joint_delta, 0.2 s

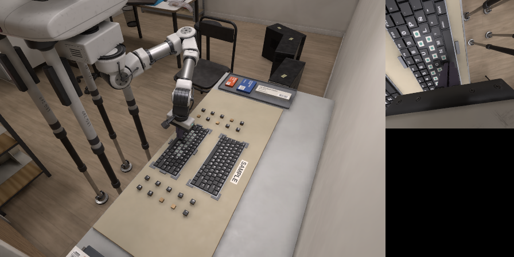R joints -64 98 96 138 82 83 23, 529 -23 40, -14 1 -99, -99 10 14, 2. Torso joints 618. Base. Camera 921 -640 807, -33 62 -71, 91 42 -5

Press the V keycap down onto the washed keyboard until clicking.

R500500500500501500500498 B500500500
